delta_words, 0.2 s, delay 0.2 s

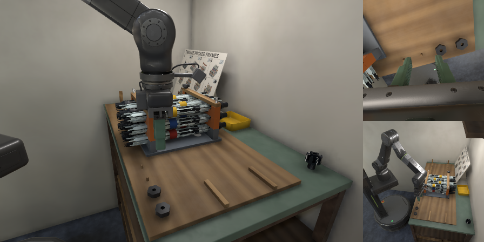R -49 212 420, 0 100 0, 20 0 -98, 42. Base. Camera 343, 0 37 93, 100 -1 0

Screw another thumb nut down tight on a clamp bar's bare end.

R left 9 down 67 near 51 ccw 12 B500500500
